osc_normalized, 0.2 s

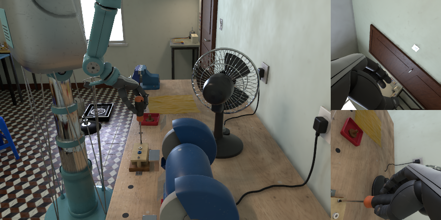R 119 -528 192, 14 -44 -89, 96 26 2, 22, tips 14 28 124, 20 64 125, 5 67 125. L 380 298 254, 71 25 -65, -64 -13 -75, 31, tips 15 -24 124, 21 -70 126, 4 -70 125. Base. Camera -321 -1303 577, 54 74 -41, 80 -59 -2

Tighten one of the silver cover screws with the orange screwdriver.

[0.022, -0.008, 0.000, 0.003, 0.000, -0.617, 0.85, 0.000, 0.000, 0.000, 0.000, 0.000, 0.000, 0.000, 0.000, 0.000, 0.000, 0.000, 0.000, 0.000, 0.000, 0.000, 0.36, 0.000, 0.000, 0.000, 0.000, 0.000, 0.000, 0.000, 0.000, 0.000, 0.000, 0.000, 0.000]
